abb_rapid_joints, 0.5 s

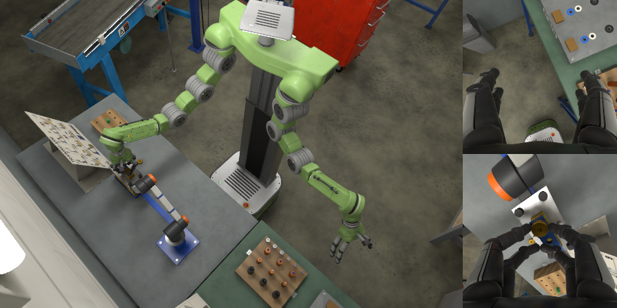R joints 6 44 9 62 116 152 140, 642 -259 187, 0 0 -100, 86 -51 0, 26, tips 18 -21 147, 18 21 147, -18 8 143, -18 -8 142. L joints 70 -6 73 55 37 -114 122, 269 719 261, 17 47 -87, 91 -42 -5, 126, tips 18 74 147, 18 -74 147, -18 -74 147, -18 74 147. Torso joints 757. Base. Camera 845 541 1505, -39 -32 -86, -68 73 4
T_ROB_R: MoveAbsJ [6.3,43.7,8.5,62.1,116.3,152.1,140.4], vmax, fine, tool0;
T_ROB_R: g_MoveTo 25.5;
T_ROB_R: Set_thumb [17.9,-20.7,147.0];
T_ROB_R: Set_index [18.4,20.9,146.7];
T_ROB_R: Set_middle [-18.4,7.6,142.6];
T_ROB_R: Set_ring [-18.4,-7.8,142.4];
T_ROB_L: MoveAbsJ [70.3,-5.9,73.4,55.4,37.4,-113.5,121.7], vmax, fine, tool0;
T_ROB_L: g_MoveTo 126.1;
T_ROB_L: Set_thumb [18.4,74.0,146.6];
T_ROB_L: Set_index [18.4,-74.0,146.6];
T_ROB_L: Set_middle [-18.4,-74.0,146.6];
T_ROB_L: Set_ring [-18.4,74.0,146.6];
Set_torso [756.6];
Set_base [0.0,0.0,0.0];

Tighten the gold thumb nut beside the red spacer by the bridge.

T_ROB_R: MoveAbsJ [6.1,46.4,11.8,51.9,124.2,142.5,84.0], vmax, fine, tool0;
T_ROB_R: g_MoveTo 33.1;
T_ROB_R: Set_thumb [17.9,-24.3,147.0];
T_ROB_R: Set_index [18.4,24.6,146.7];
T_ROB_R: Set_middle [-18.4,23.1,146.7];
T_ROB_R: Set_ring [-18.4,-23.3,146.6];
T_ROB_L: Set_index [18.4,-74.1,146.5];
T_ROB_L: Set_middle [-18.4,-74.1,146.5];
Set_base [0.0,0.1,0.0];
